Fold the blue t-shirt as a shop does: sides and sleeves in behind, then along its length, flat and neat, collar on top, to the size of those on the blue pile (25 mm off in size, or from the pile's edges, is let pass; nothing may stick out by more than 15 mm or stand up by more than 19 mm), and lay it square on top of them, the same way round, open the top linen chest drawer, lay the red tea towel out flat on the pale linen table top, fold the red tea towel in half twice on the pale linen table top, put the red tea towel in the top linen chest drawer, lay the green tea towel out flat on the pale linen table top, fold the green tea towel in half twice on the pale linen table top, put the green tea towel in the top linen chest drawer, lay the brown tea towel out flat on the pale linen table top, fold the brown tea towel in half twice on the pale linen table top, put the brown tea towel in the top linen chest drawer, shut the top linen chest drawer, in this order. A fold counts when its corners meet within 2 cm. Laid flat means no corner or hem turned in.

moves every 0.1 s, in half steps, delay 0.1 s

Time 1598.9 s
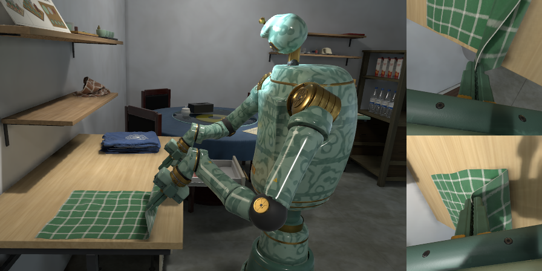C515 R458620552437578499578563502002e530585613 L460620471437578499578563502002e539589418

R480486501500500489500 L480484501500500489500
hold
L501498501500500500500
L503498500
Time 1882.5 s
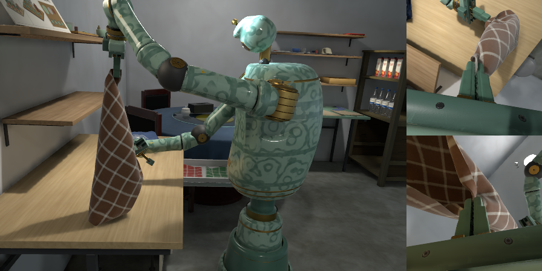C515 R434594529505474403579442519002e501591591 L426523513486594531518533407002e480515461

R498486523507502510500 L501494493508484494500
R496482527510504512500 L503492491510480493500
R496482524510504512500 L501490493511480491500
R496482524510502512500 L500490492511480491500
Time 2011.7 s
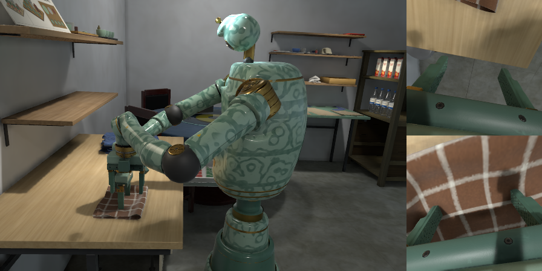C515 R428648529500600500502500400108e469568583 L443612476500600500600500502080e489564421

hold
hold
R500502500
R500502500500498500500
R503502500500492500500
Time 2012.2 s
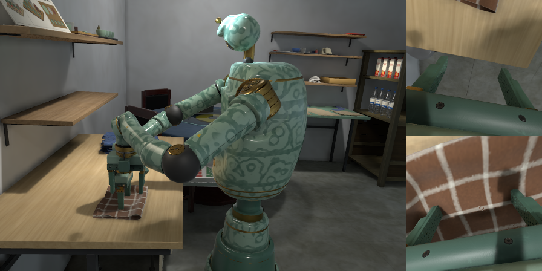C515 R428648529500600500502500400108e469568583 L443612476500600500600500502080e489564421

R503502500500488500500
R501502501500484500500
R501502501499480501500
R501502501499478501500
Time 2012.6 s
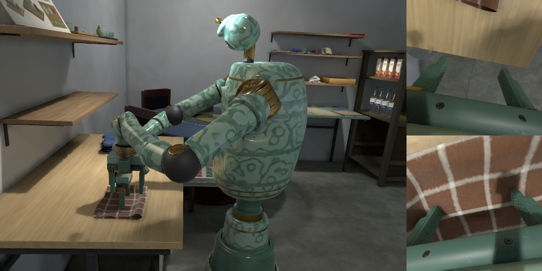C515 R428648529500600501511501401108e469568583 L443612476500600500600500502080e489564421

R501502501500478500500
R501502501499476499500
R504502501499474499500
R504502501499472501500
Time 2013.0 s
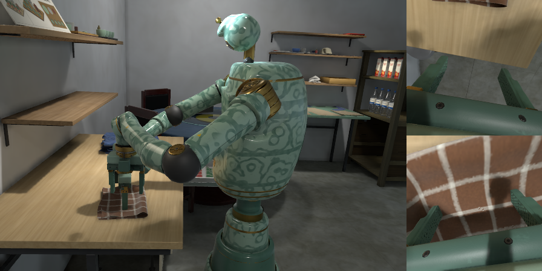C515 R428648530500600500527500404108e470569584 L443612476500600500600500502080e489564421

R501502501499472501500
R501502501500470500500e497496503
R504502501500470500500
R504502501499468499500
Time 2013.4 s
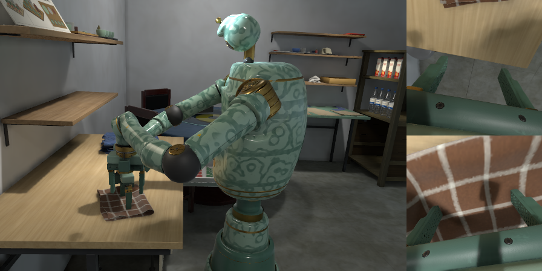C515 R429648530500600501546501411108e469568584 L443612476500600500600500502080e489564421

R504502501499468499500
R504502501500466500500
R503502500499466501500
R501502501499464501500
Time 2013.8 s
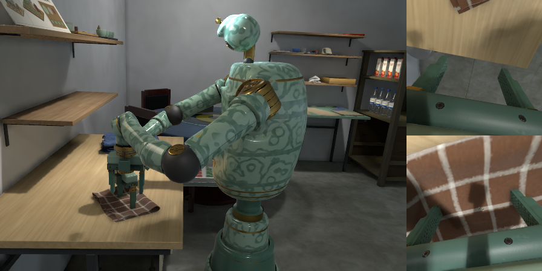C515 R429648530500600501566501425108e469568585 L443612476500600500600500502080e489564421

R503502503500464500500
R506502503500462500500
R506502503500462500500
R504502501500462500500
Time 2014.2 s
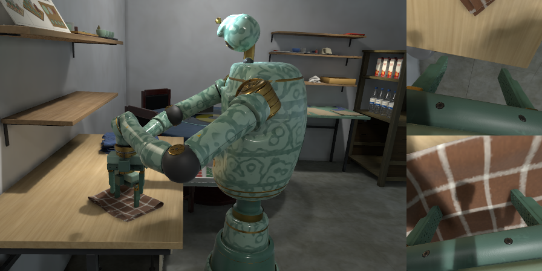C515 R430648530500600500583500444108e469569586 L443612476500600500600500502080e489564421

R504502501500462500500
R504502501500462500500
R504502501500462500500
R504502501500462500500
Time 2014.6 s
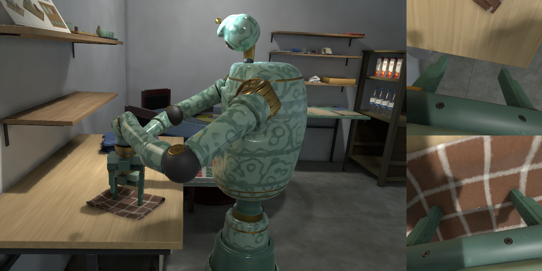C515 R431648530500600500595500468108e470569587 L443612476500600500600500502080e489564421

R503502503500462500500
R503502503501462501500
R504502501501464501500
R503502503500476500500
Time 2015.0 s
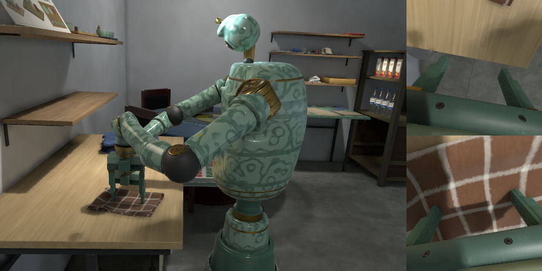C515 R431648530500600500600500495108e470569587 L443612476500600500600500502080e489564421

hold
hold
hold
R501502501501486501500e499494501
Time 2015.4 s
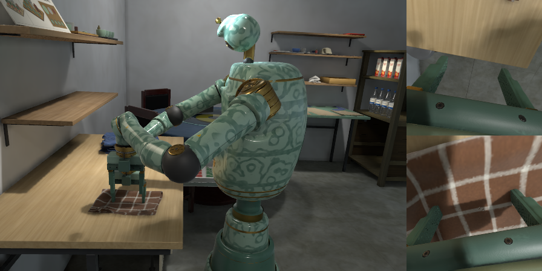C515 R431648531500600500600500502108e470570587 L443612476500600500600500502080e489564421

R503502503501470501500
R503502503499462501500
R504502501499462501500
R503502503501462501500
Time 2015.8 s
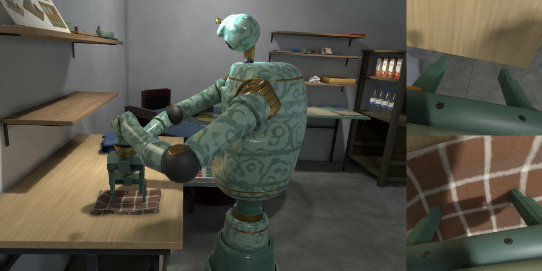C515 R432648531500600500598500522108e469569588 L443612476500600500600500502080e489564421

R503502503501462501500
R503502503500462500500
R504502504499462501500
R504502504500462503500
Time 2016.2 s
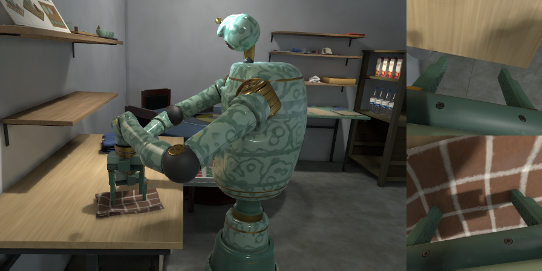C515 R433648531501600500588499547108e470569588 L443612476500600500600500502080e489564421

R503502503500462503500
R501502501501462501500
R502502504500464500500
R503502503499464501500
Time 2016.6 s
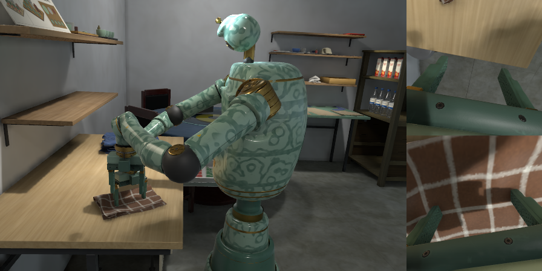C515 R433648531501600501572499569108e470570589 L443612476500600500600500502080e489564421

R503502503499464501500
R503502503500466503500
R501502501500468503500
R501502501499468501500
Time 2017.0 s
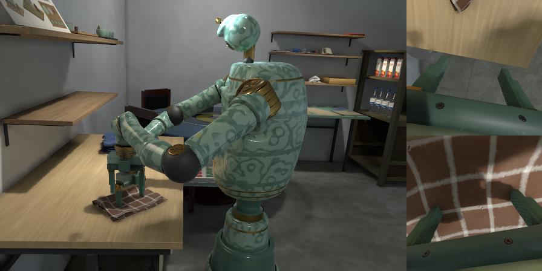C515 R434648531500600500554500584108e470570589 L443612476500600500600500502080e489564421

R501502501499468501500
R502502504499470501500
R502502504499470501500
R503502503499472501500
